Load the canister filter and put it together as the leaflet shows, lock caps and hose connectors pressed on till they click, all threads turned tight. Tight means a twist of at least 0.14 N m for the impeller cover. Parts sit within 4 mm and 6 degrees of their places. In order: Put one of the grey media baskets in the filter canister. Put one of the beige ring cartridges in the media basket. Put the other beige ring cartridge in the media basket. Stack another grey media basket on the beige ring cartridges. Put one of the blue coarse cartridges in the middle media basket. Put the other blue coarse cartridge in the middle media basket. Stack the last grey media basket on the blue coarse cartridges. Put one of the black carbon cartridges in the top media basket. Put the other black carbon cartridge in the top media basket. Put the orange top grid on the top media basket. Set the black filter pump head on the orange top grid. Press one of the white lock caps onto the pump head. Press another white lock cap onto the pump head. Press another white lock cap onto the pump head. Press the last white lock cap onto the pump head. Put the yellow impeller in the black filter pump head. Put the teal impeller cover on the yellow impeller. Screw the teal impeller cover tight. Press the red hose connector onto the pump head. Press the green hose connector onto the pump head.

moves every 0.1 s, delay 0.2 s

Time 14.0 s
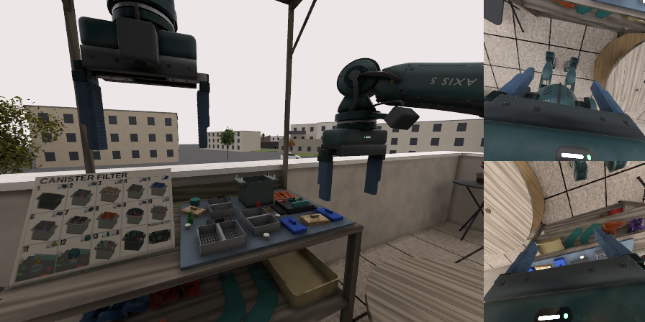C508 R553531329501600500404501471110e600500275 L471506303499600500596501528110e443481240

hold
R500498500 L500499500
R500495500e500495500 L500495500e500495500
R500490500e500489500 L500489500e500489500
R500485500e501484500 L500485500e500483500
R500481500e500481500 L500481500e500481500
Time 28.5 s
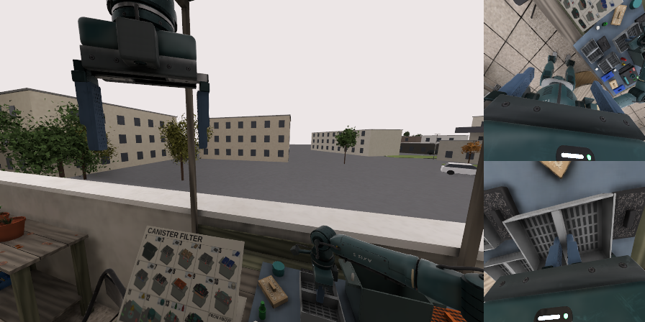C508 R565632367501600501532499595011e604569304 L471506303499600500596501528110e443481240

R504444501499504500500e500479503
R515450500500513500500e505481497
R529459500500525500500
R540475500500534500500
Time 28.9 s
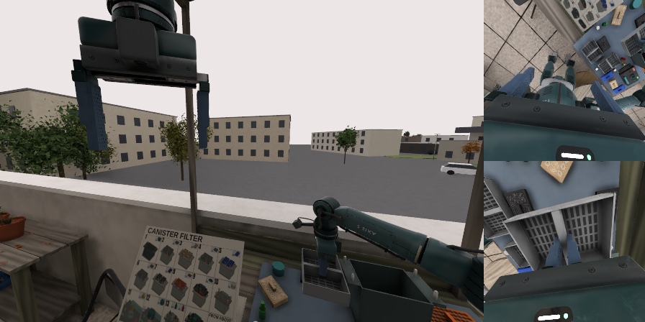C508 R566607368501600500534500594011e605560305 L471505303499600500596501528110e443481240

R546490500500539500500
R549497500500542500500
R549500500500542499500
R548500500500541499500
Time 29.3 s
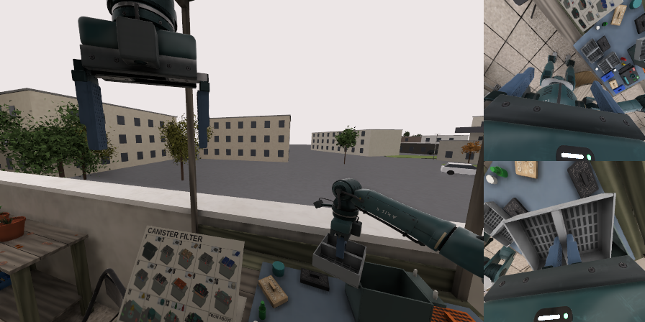C508 R582595367500600500574500567011e610557300 L471506303499600500596501528110e443481240

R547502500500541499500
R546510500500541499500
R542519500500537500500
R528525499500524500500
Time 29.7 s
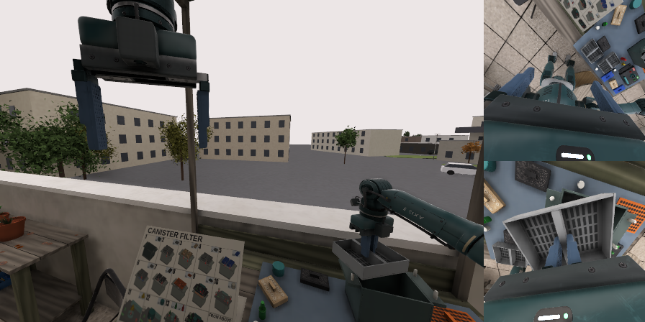C508 R604596367501600499600499509011e614556295 L471505303499600500596501528110e443481240

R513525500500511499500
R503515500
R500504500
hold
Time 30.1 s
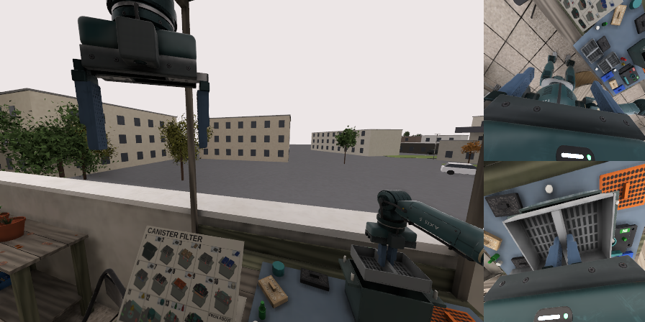C508 R617605367501600499595499470011e615558293 L471505303499600500596501528110e442481240

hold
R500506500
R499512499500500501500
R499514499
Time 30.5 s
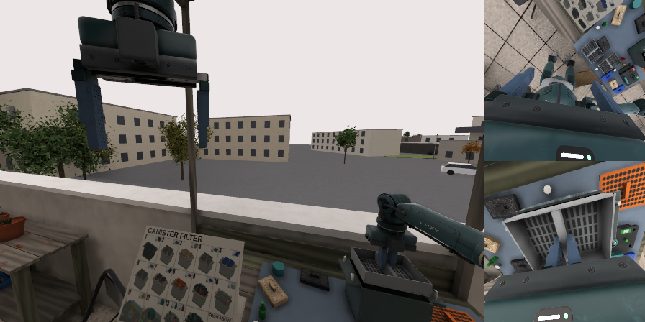C508 R617607367501600499595498470011e615558293 L471505303499600500596501528110e443481240

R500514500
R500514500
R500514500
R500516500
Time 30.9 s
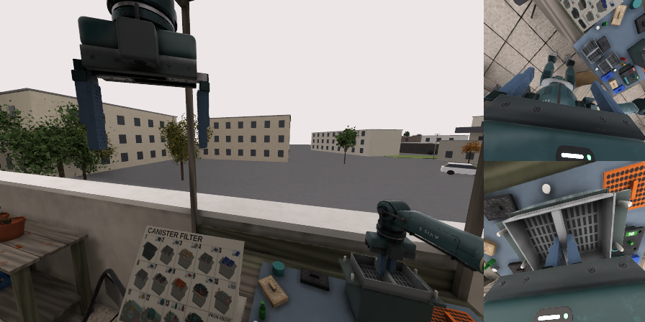C508 R617613366501600499595499470011e616560292 L471505303499600500596501528110e443481240

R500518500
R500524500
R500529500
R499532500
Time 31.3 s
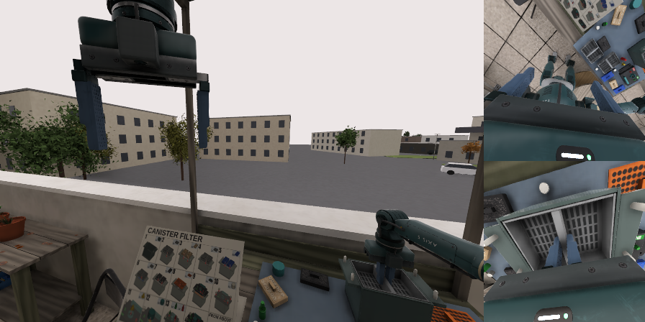C508 R617621366501600499595499470011e615562292 L471505303499600500596501528110e443481240

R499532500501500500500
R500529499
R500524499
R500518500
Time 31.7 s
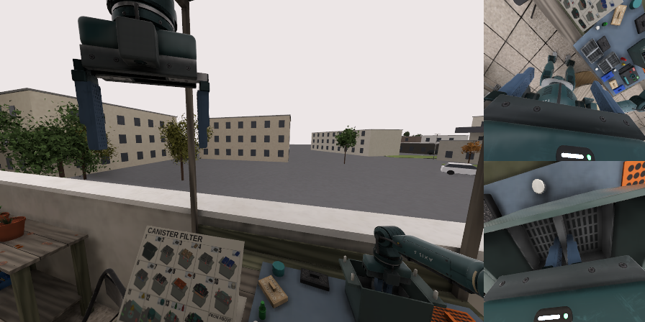C508 R617635366501600500595499470011e614565293 L471505303499600500596501528110e443481240

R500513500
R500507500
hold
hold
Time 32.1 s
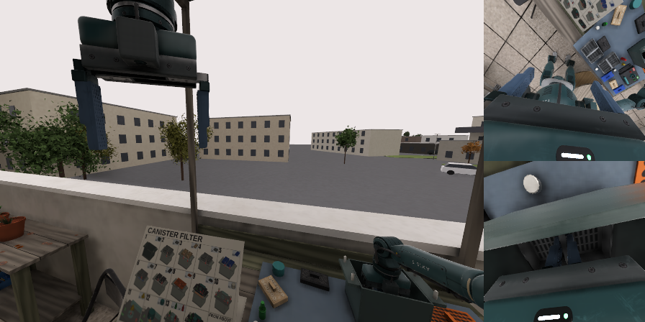C508 R617643366501600500595499470011e613568294 L471505303499600500596501528110e443482240

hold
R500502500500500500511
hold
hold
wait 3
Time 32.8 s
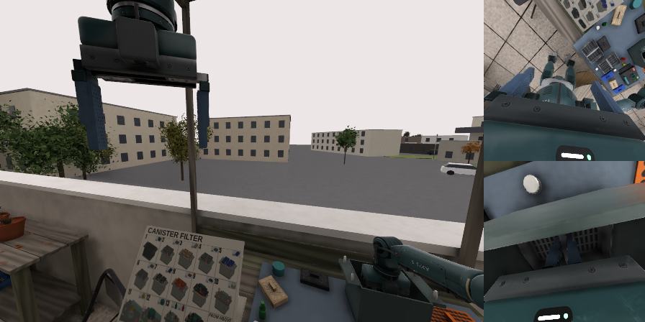C508 R617643366501600500595499470011e613568294 L471505303499600500596501528110e443481240

hold
hold
hold
hold
hold
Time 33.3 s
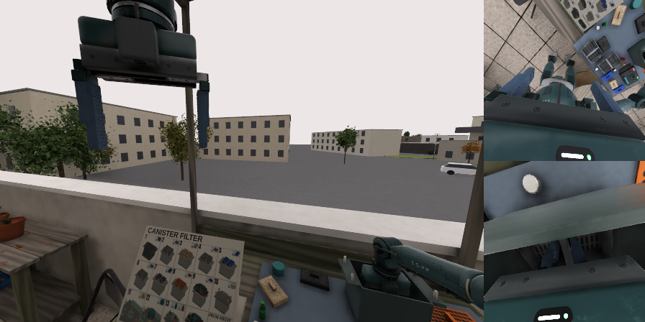C508 R617643366501600500595499470022e613569294 L471505303499600500596501528110e443481240

R500482500500500500530
R500463500
R500450500
R500444498e507481494
R502443492499501500500
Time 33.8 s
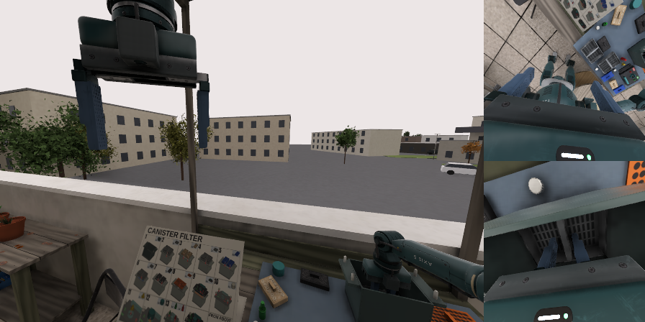C508 R617635366501600500595499470034e614566293 L471505303499600500596501528110e443481240

R504448482
R506463465498502501500
R508480450496503501500
R510499444496503501500
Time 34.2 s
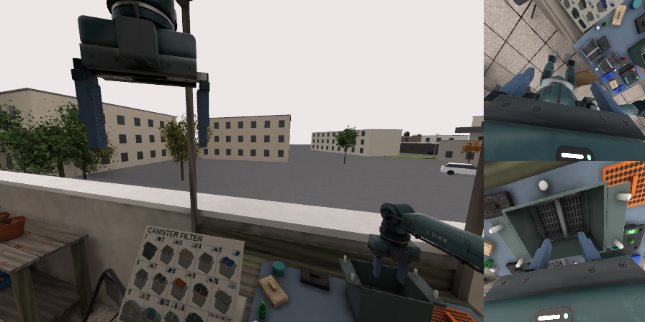C508 R618611362501600500595499469052e619558288 L471505303499600500596501528110e443482240

R510512443497503502500
R509521444496503502500
R509525445496502502500
R509526446497502502500e504487457
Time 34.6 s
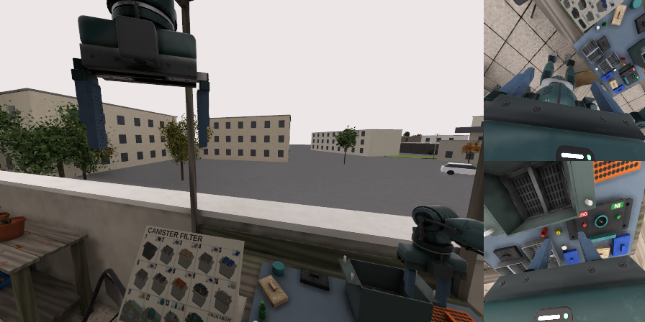C508 R621608339499600495594499465052e627553267 L471505303499600500596501528110e443482240

R509525446497503501500e501489460
R508525447497503501500e499491461
R509526447496503502500
R509526447497503502500
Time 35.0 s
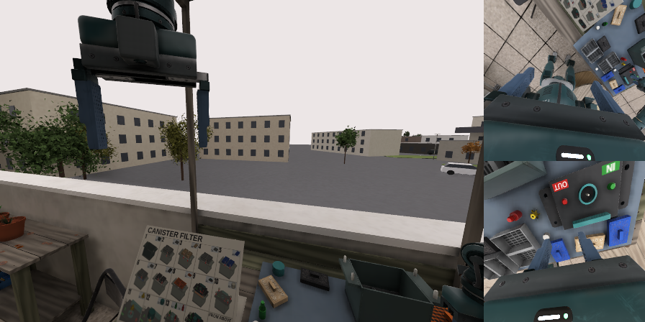C508 R625619315497600491592499461052e629546247 L471505303499600500596501528110e443482240

R508524448497503501500
R507519458497502501500e494495476
R505515469498501501500
R503508483
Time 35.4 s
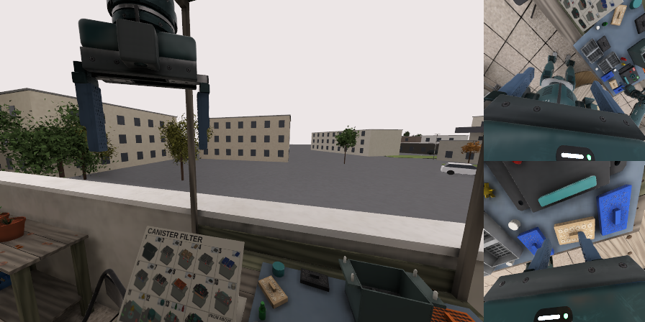C508 R629630291494599486590499457052e627542232 L471506303499600500596501528110e442481240

R501502495
hold
hold
R500513500
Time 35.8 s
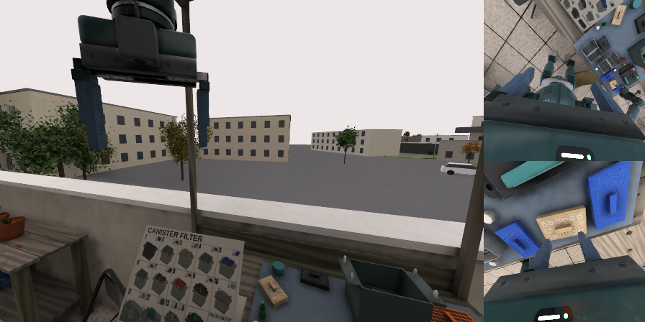C508 R630634282493599485590499456052e626541227 L471505303499600500596501528110e443482240

R500525500500501500500
R500524500
R500517500
R500509500
